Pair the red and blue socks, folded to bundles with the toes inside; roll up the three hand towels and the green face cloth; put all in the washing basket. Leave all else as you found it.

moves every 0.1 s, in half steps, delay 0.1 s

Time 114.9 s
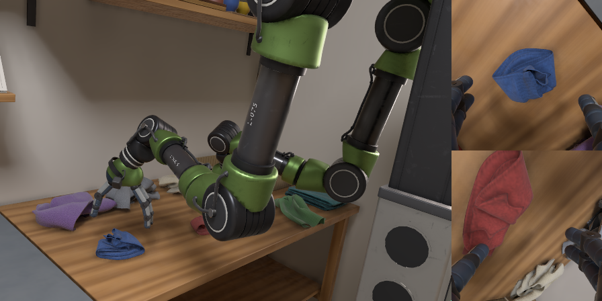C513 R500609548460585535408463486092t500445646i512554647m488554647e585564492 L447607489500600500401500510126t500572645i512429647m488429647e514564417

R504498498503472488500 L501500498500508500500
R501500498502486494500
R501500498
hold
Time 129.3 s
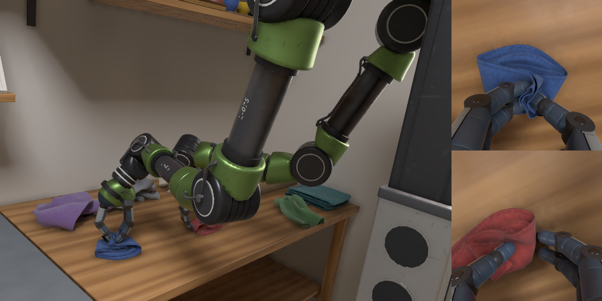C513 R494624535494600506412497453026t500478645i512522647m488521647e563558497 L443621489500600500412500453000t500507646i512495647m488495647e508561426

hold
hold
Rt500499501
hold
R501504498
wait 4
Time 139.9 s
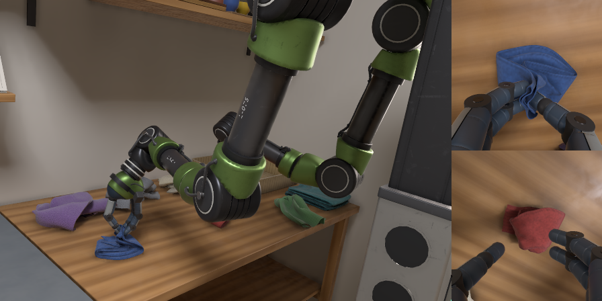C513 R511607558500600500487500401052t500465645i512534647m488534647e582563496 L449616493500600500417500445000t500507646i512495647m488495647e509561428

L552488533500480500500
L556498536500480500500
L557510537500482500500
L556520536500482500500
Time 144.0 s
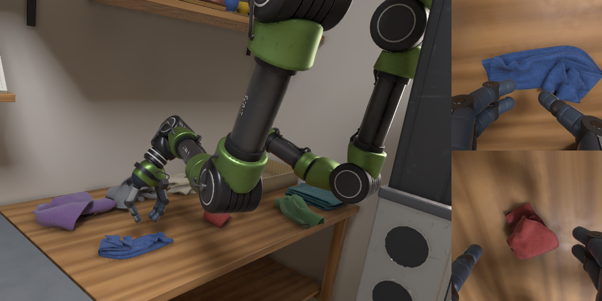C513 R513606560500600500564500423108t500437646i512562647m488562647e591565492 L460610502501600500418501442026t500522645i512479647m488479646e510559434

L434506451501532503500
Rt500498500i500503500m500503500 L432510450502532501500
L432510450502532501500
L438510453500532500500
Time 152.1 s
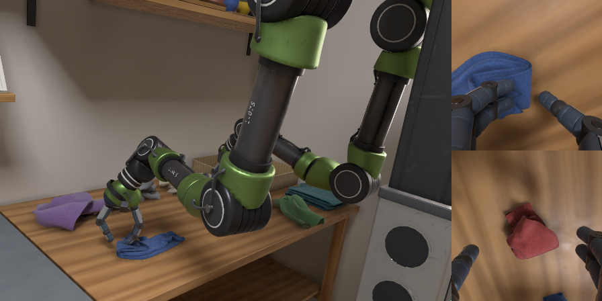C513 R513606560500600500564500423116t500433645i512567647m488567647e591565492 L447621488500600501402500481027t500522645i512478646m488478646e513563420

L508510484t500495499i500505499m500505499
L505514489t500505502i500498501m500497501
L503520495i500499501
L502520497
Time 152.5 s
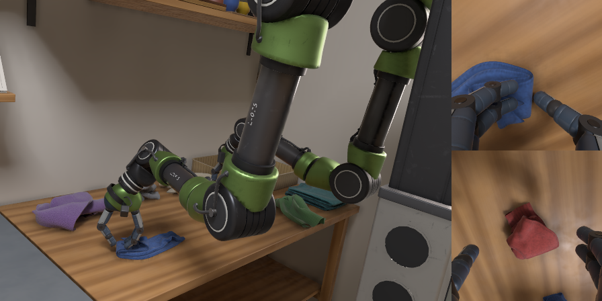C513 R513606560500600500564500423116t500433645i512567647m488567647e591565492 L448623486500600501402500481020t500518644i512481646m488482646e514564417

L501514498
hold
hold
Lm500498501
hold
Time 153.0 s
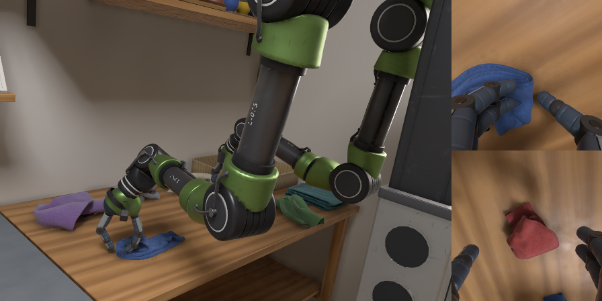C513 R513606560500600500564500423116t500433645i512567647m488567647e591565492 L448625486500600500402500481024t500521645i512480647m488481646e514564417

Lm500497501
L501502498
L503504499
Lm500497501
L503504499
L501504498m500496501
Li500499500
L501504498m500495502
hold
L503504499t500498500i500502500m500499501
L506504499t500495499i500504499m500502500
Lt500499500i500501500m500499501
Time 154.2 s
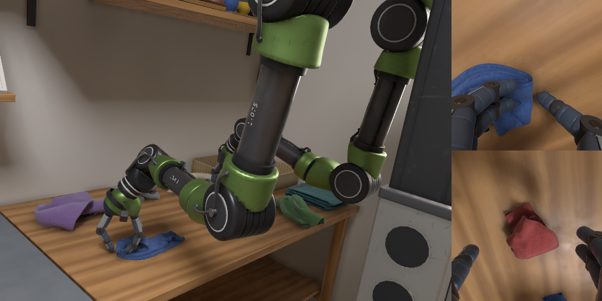C513 R513606560500600500564500423116t500433645i512567647m488567647e590565492 L448625486500600501402500481024t500521645i512480647m488481646e514564417

L506504499t500495499i500504499m500503500
L506504499t500499500i500502500m500501501
L506504499t500496499i500503499m500501500
L506504499t500491497i500507498m500505499
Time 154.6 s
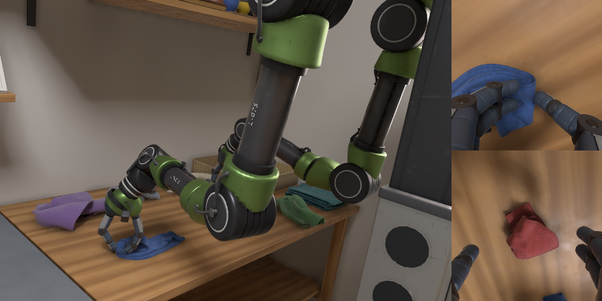C513 R513606560500600500564500423116t500433645i512567647m488567647e590565492 L449625486500600501402500481016t500517645i512483646m488484645e515564417

L506504499t500501500i500499500m500498501
L506502499t500493497i500506498m500505499
L506502499t500486494i500512496m500511497
L506504499t500479489i500517493m500515494
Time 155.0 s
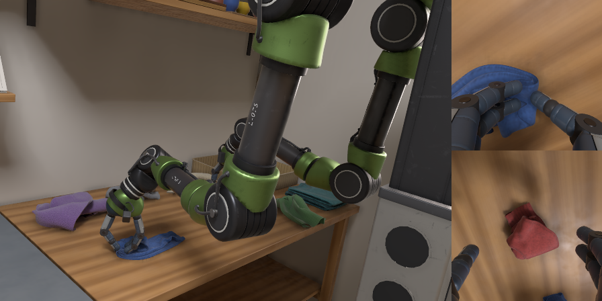C513 R513606560500600500564500423116t500433645i512567647m488567647e590565492 L450625486500600501402500481009t500513643i512487645m488487644e515564417

L506504499t500484492m500513495
Lt500489494i500511496m500510496
L506502499t500490495i500510496m500509497
L506504499m500509497
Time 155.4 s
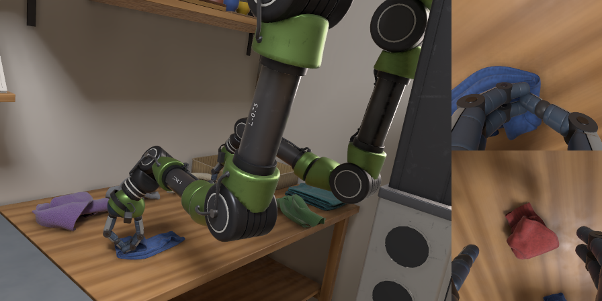C513 R513606560500600500564500423116t500433645i512567647m488567647e590565492 L451626486500600500402500481000t500501638i512495642m488495642e515564417

L506504499t500489494i500511495m500509496
Lt500488494m500509496
hold
L503504499
Li500511495m500509496
Lt500488493
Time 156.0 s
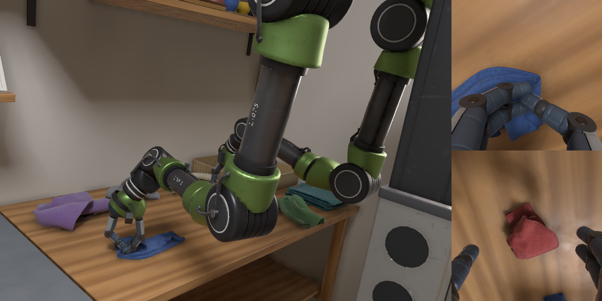C513 R513606560500600500564500423116t500433645i512567647m488567647e591565492 L451626486500600501402500481000t500501640i512496643m488497642e515564417

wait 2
L509490501498496499500
L514476504498494499500
L519464507498492499500m500510496
L521460508500490500500i500512495
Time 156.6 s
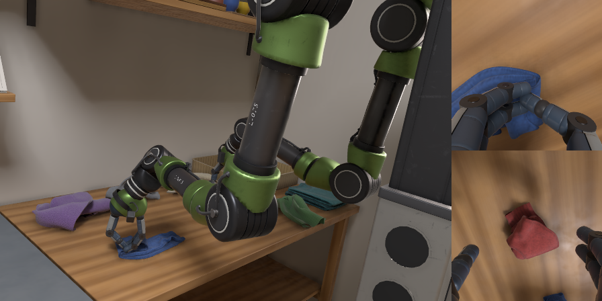C513 R513606560500600500564500423116t500433645i512567647m488567647e590565492 L452625486500600500402500480000t500501639i512496643m488497642e515564417

L524462511500484500500
L527466513500480500500t500488493
L530470517500476500500t500487493m500511495
L531474518500474500500
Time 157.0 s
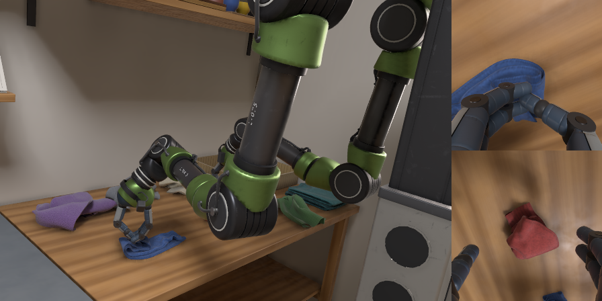C513 R513606560500600500564500423116t500433645i512567647m488567647e591565492 L456618489500600500404500471000t500501639i512497643m488497643e515564418

L533474519501472498500i500512494
L528478516501476498500t500506506i500498503m500498503
L518486509
L508494503498494499500t500504505i500500503m500500503
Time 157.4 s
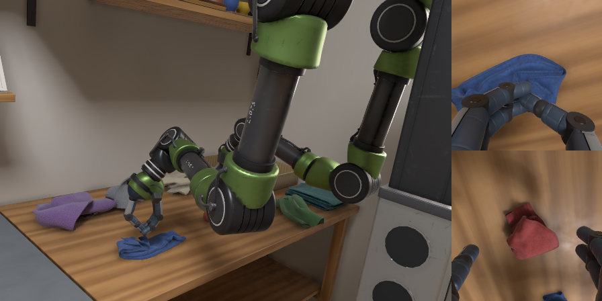C513 R513606560500600500564500423116t500433645i512567647m488567647e591565492 L461615491500600500409500458000t500500640i512497643m488497643e515563421

Lt500497498i500505498m500504498
Lt500494497i500506497m500506498
Lt500498499i500503499m500502499
hold
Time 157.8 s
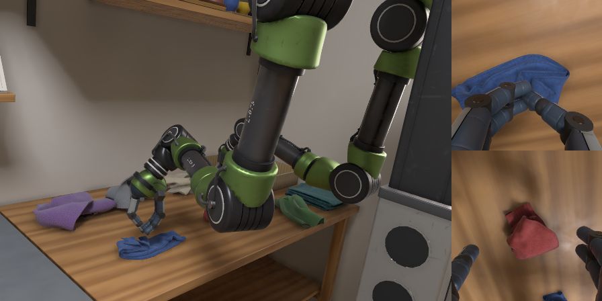C513 R513606560500600500564500423116t500433645i512567647m488567647e591565492 L462614492501600500411500454000t500504644i512496646m488496646e515563422

L486502500500508500500
L467506500502518501500
L451508502502526501500
L447508502500530500500
L446508503500532500500t500499500i500501499m500501500
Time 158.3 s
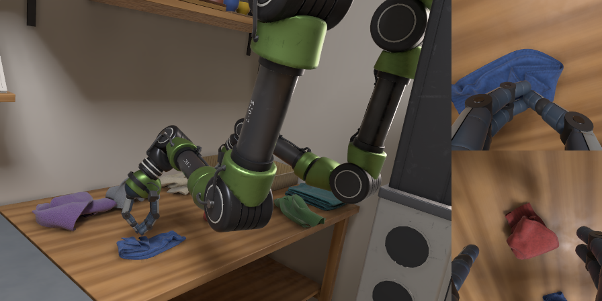C513 R513606560500600500564500423116t500433645i512567647m488567647e591565492 L458615493500600500407500462000t500504645i512496647m488496646e514563423

L448510503502532501500t500503500i500498499m500498500
L461514501501524503500t500505501i500495500m500496500
L477518502t500506500m500495500
L489522502t500504501
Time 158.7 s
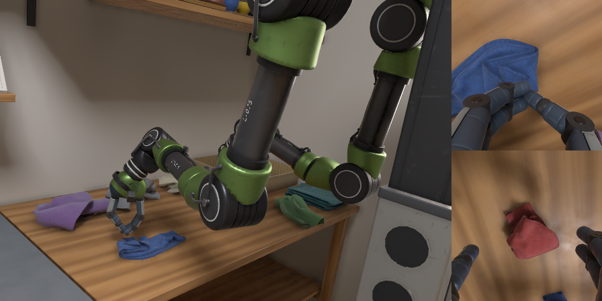C513 R513606560500600500564500423116t500433645i512567647m488567647e591565492 L449617493501600500402501479000t500507645i512494646m488494646e511562424

L495524504i500498500
L498526503
L501524503
L506518502
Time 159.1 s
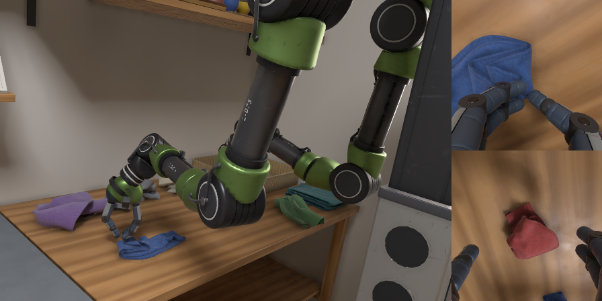C513 R513606560500600500564500423116t500433645i512567647m488567647e591565492 L447621494500600500402500481003t500511646i512491646m488490646e511562425

L512510503
L518504502
L521502501
L521500501
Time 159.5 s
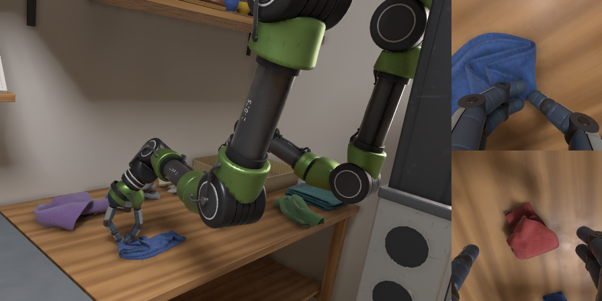C513 R513606560500600500564500423116t500433645i512567647m488567647e591565492 L448623495500600500402500481003t500511646i512491646m488490646e511562425

L519500503
L521498504
L521498504
L522498502
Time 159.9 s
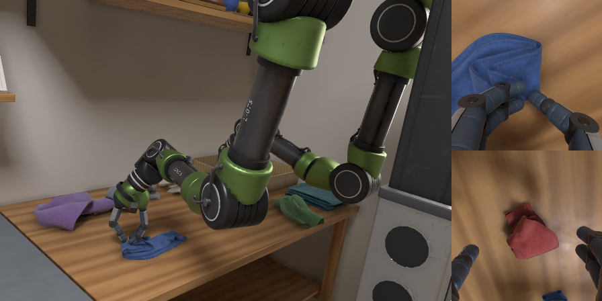C513 R513606560500600500564500423116t500433645i512567647m488567647e591565492 L452624496500600500402500481003t500511646i512491646m488490646e512562424

L522498502
L522500502
L522500502
L522500502
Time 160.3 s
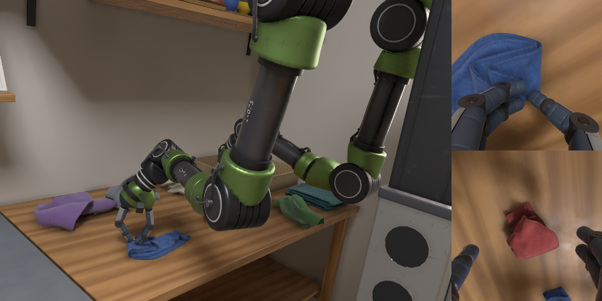C513 R513606560500600500564500423116t500433645i512567647m488567647e591565492 L456623496500600500402500481003t500511646i512491646m488490646e513563423

L522498502
L522496502
L521494501
L516484501
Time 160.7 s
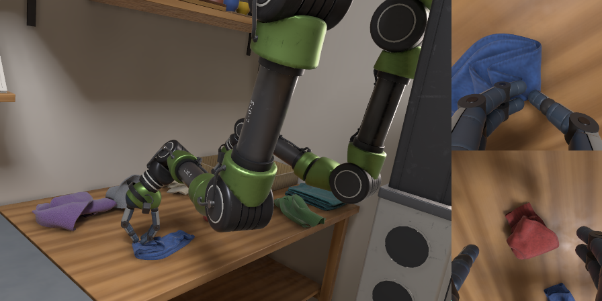C513 R513606560500600500564500423116t500433645i512567647m488567647e591565492 L459624497500600500402500481003t500511646i512491646m488490646e514563423

L512472500t500502499i500497500m500498500
L503470495m500497500
L492474490t500502500
L485482483t500504500i500496500m500496500
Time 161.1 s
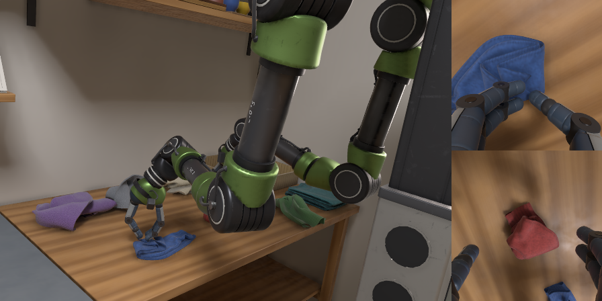C513 R513606560500600500564500423116t500433645i512567647m488567647e591565492 L461621497500600500402500481005t500511645i512490646m488490646e515563422

L480484483
L481486481t500506500i500494500m500495500
L479486482t500503500i500497500m500497500
L479488482t500506500i500494500m500494500
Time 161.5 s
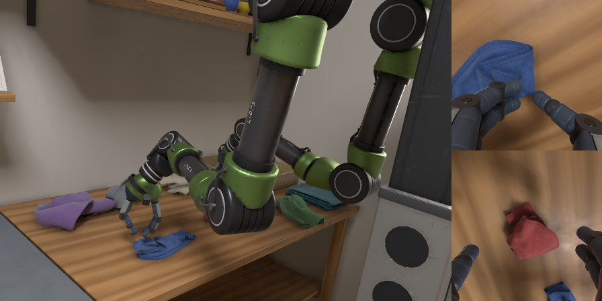C513 R513606560500600500564500423116t500433645i512567647m488567647e591565492 L458617495500600500402500481014t500516645i512485646m488485646e515563421

L479488482t500503500i500497500m500497500
L480488480t500506500i500494500m500493500
L481486481i500495500
L485490486
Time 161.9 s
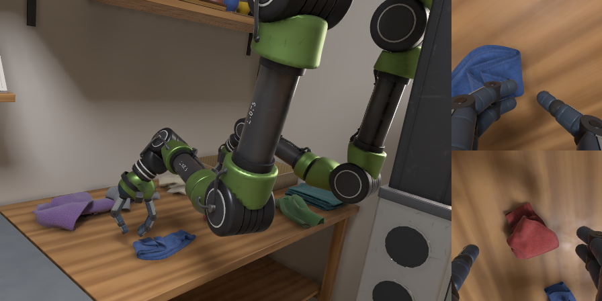C513 R513606560500600500564500423116t500433645i512567647m488567647e591565492 L455615492500600500402500481023t500521645i512481646m488481646e514563420

L493494493t500502500
hold
hold
hold
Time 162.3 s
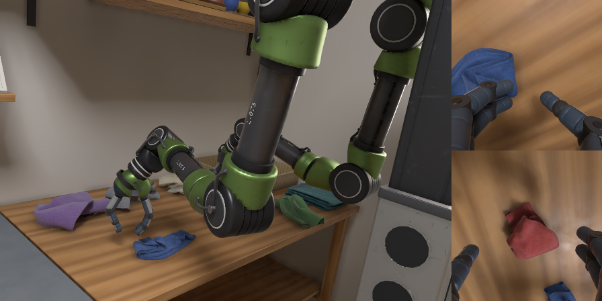C513 R513606560500600500564500423116t500433645i512567647m488567647e591565492 L452614490500600500402500481032t500525645i512476646m488476646e514564419

L517508499500490500500
L534518498500480500500
L544528497500474500500
L540530497500472500500
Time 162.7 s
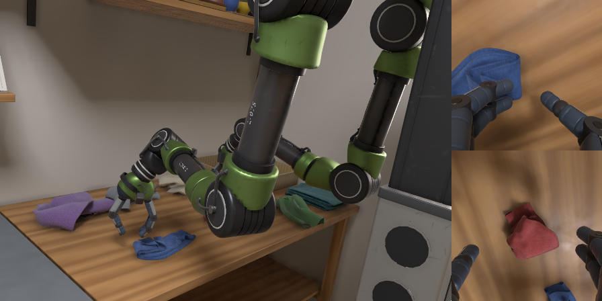C513 R513606560500600500564500423116t500433645i512567647m488567647e591565492 L455615490500600500403500476032t500525645i512476646m488476646e515564419

L530530498501480498500
L520530499
L510530499
L506530499500500500500
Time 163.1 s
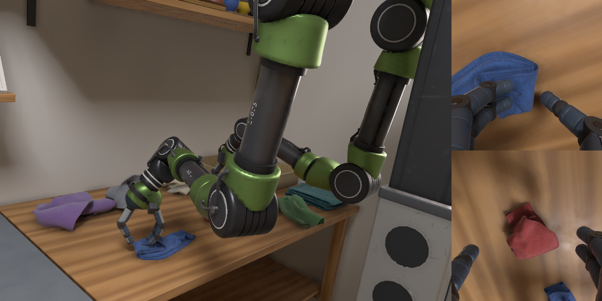C513 R513606560500600500564500423116t500433645i512567647m488567647e591565492 L461621490500600500407500464032t500525645i512476646m488476646e516564419

L503520499
L501510498
L501502498
hold
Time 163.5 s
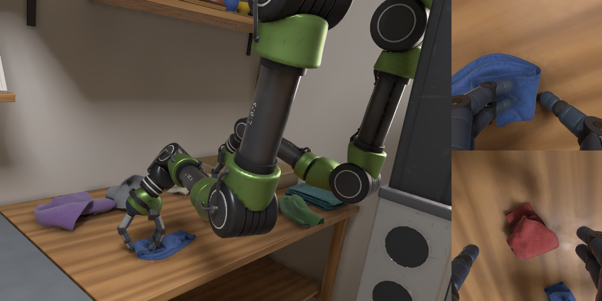C513 R513606560500600500564500423116t500433645i512567647m488567647e591565492 L461625490500600500407500464032t500525645i512476646m488476646e516564419

hold
hold
L501502498m500500501
Li500500501
L501504498
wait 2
L501504498
Li500499500
hold
L501504498t500499500i500502500m500502500
L503504499t500495499i500505499m500504499
L504504500t500499500i500501500m500501500
L504504500t500493498i500506498m500506499
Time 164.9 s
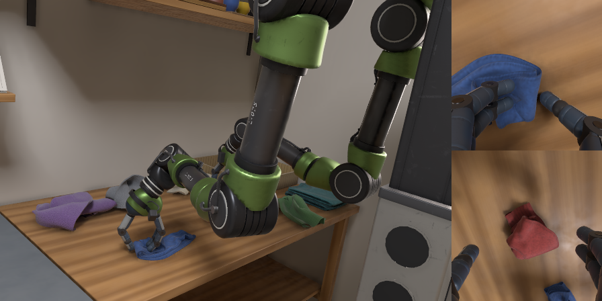C513 R513606560500600500564500423116t500433645i512567647m488567647e590565492 L461625490501600500407501464029t500524645i512478647m488478646e516564419

L504504500t500498501i500503501m500502501
L506504499t500496499i500504499m500502500
L506502499t500487495i500510497m500509497
L506504499t500477490i500518493m500517494
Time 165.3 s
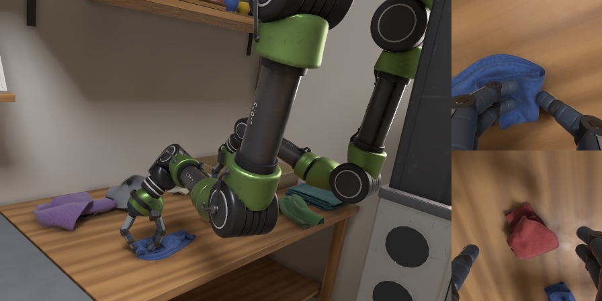C513 R513606560500600500564500423116t500433645i512567647m488567647e590565492 L462625490501600500407501464021t500520645i512482646m488481646e516564419

L504504500t500479490i500517493m500517494
L504502500t500486493i500513495m500513495
L506502499t500487494i500513495m500513496
L506502499
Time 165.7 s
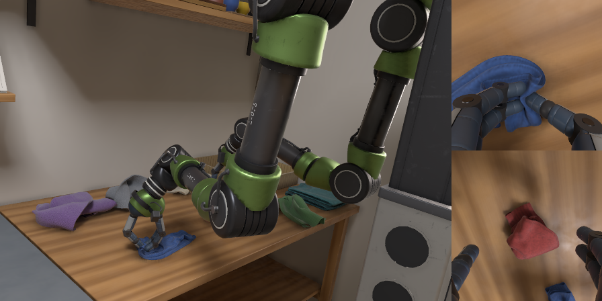C513 R513606560500600500564500423116t500433645i512567647m488567647e590565492 L463626491500600500407500464000t500507640i512491643m488490643e516564419

L507504500
Lt500485493i500513495m500513495
L506504502
L507504500i500513494
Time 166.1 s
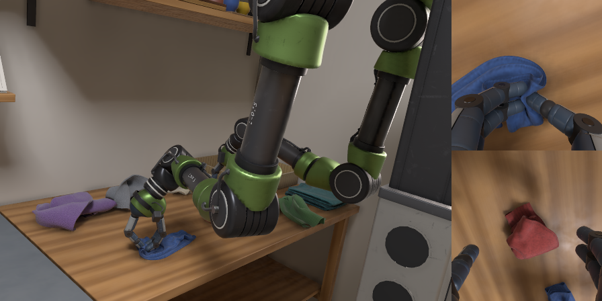C513 R513606560500600500564500423116t500433645i512567647m488567647e591565492 L463626491500600500407500464000t500508641i512492644m488491643e516564419

L507504500t500484492i500514494
hold
hold
Lm500513495
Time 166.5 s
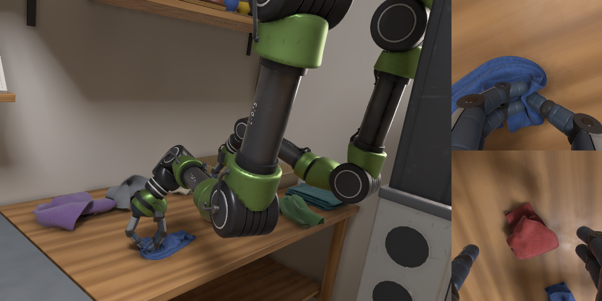C513 R513606560500600500564500423116t500433645i512567647m488567647e590565492 L464626491500600500407500464000t500508641i512493644m488492643e516564419

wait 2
Lt500483492
L504498500502498501500
L508486503502494504500
L513474506504490505500t500483491i500514493
L516464508506490506500t500483491i500515493m500514494
L520464510506488506500
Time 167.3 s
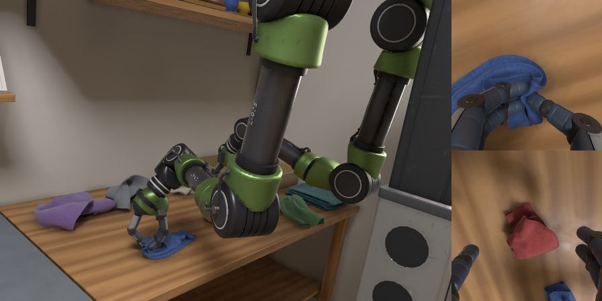C513 R513606560500600500564500423116t500433645i512567647m488567647e590565492 L465625492499600501407500462000t500508642i512492644m488491644e517564419

L522466514506484506500
L524472515507480507500t500483491m500515493
L524474518508478505500
L526478519508478505500
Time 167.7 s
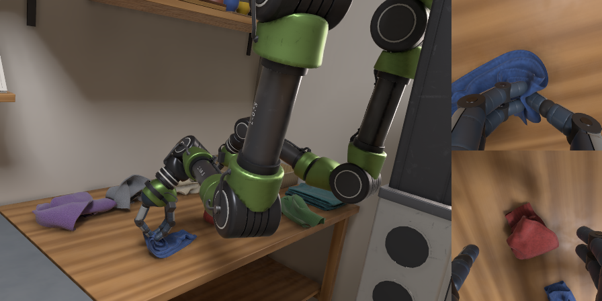C513 R513606560500600500564500423116t500433645i512567647m488567647e591565492 L468618494494600505412497453000t500507642i512493645m488491644e518564419

L528476520508480505500
L524480515507484504500
L515488510503490502500
hold
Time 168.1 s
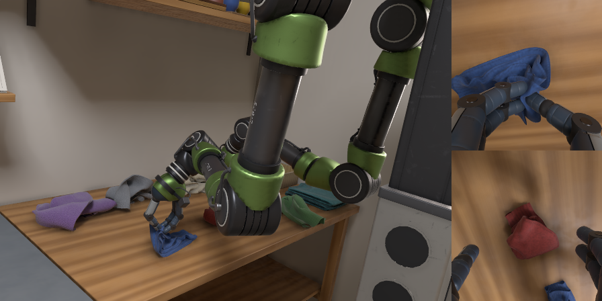C513 R513606560500600500564500423116t500433645i512567647m488567647e591565492 L472615498490599509417497444000t500507642i512493645m488491644e518564420

hold
hold
hold
hold
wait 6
